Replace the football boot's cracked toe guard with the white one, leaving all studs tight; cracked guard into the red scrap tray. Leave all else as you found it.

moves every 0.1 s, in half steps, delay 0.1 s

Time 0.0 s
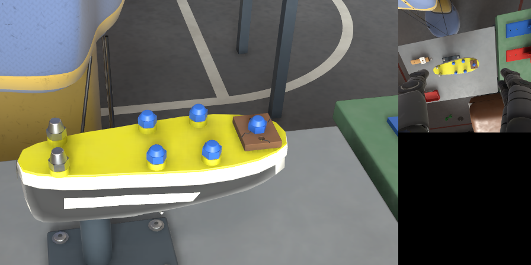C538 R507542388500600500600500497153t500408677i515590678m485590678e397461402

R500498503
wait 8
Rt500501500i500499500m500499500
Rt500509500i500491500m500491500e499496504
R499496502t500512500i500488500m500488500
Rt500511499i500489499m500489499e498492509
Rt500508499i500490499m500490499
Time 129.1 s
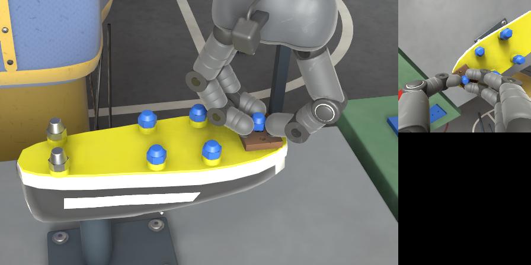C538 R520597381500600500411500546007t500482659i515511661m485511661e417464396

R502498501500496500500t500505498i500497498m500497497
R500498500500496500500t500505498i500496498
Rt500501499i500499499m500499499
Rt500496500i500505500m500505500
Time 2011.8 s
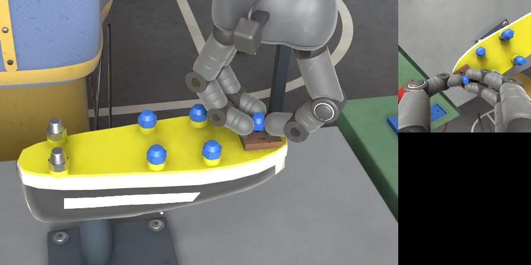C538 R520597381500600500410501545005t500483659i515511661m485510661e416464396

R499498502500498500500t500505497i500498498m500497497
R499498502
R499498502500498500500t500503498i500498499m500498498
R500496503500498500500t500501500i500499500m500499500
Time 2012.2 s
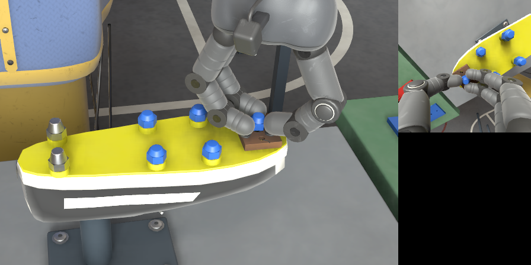C538 R521597381500600500410500544004t500484658i515511660m485510660e416464396

Rt500499500i500501500m500501500
Rt500497500i500503500m500502500
R499498502t500496500i500504500m500504500
Rt500495500i500505500m500505500
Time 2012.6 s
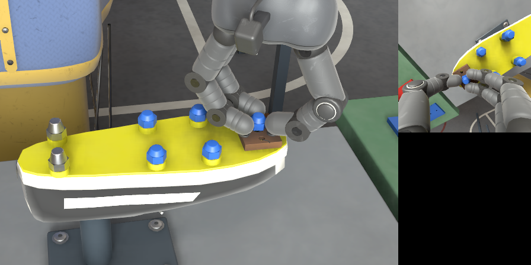C538 R521597381500600500410500543008t500482658i515513660m485512660e416464396

Ri500507500m500510500
Rm500507500
Rm500504500
hold
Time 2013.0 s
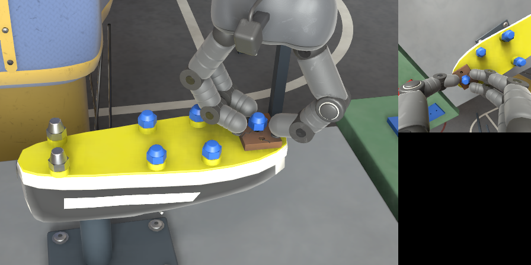C538 R520597381500600500410500543020t500478658i515520660m485521660e416464396

hold
R500498503499502502500
R502498501499504502500t500505500i500496500m500495499
Rt500506500i500495500m500495499
Rm500495500
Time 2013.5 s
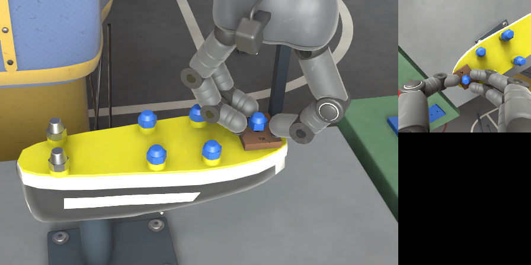C538 R521597381500600499410500545014t500482658i515518660m485518660e417464396

Rt500504500i500495500m500495500
Ri500495500m500496500
Rt500503500i500495500m500495500
Rt500498500i500495500m500495500
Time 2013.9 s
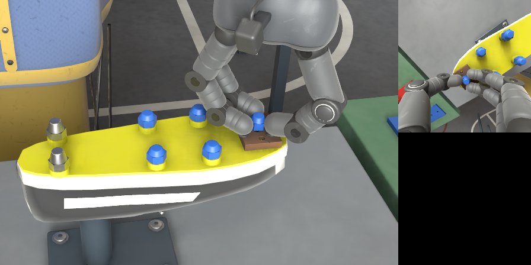C538 R521597381500600499410500544006t500485659i515513660m485514660e417464396

Ri500501500m500495500
Ri500501500m500494500
R500498503500498500500t500502499i500499499m500499499
Rt500505498i500496498m500498497
R502498501500498500500t500505498m500498497
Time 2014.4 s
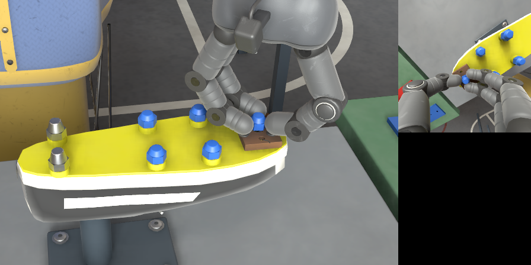C538 R521597381500600500410500544005t500484658i515512660m485511660e417464396

Rt500502499i500499499m500500499
R499498502500498500500t500497500i500505500m500506500
Rt500493501i500509500m500509500
Rt500493501i500509501m500509500
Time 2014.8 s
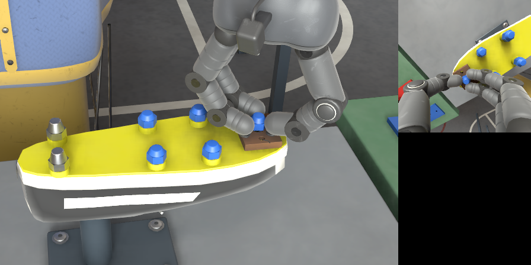C538 R521597381500600500410500543011t500482658i515515660m485516660e417464396

hold
Rt500499500i500502500m500502500
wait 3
R500498503500502500500
R500496503500504500500t500505500i500496500m500496500
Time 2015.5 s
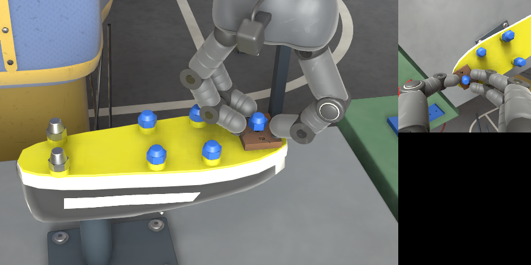C538 R521597381500600500410500543020t500478659i515520660m485521660e417464396

R500496503500504500500t500506500i500495500m500495500
Ri500495500m500495500
Rt500504500i500495500m500495500
Ri500495500m500495500
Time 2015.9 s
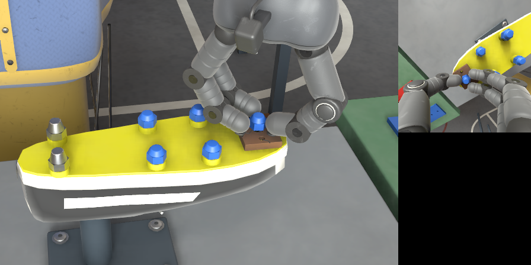C538 R521597381500600500411500545011t500483659i515516660m485517660e417464396

Rt500498500i500495500m500495500
Ri500499500m500495500
Ri500501500m500495500
Rt500501499i500499499m500499499
R502500501500498500500t500503499i500497499m500499499
